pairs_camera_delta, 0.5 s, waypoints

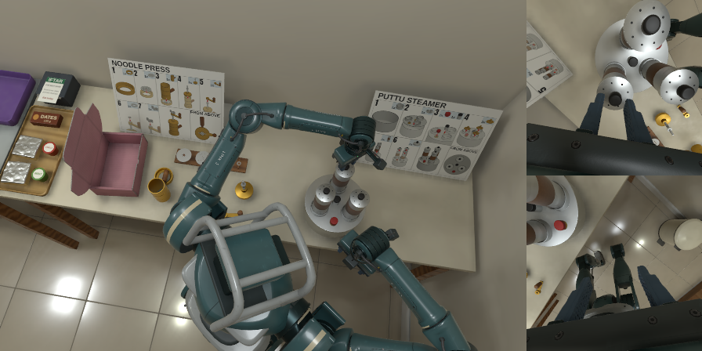R 244 232 1087, -1 38 93, 65 71 -28, 67. L 255 -36 1200, 0 38 93, -86 48 -19, 30. Base. Camera 1395, 0 -38 -93

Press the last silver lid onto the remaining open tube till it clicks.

R: position x=+0 y=+0 z=+0 | L: position x=-75 y=-19 z=-58 rotation rx=+0.0 ry=+0.1 rz=+0.0 grip=+30 | base forward=+0 left=+0 turn_left=+0.0
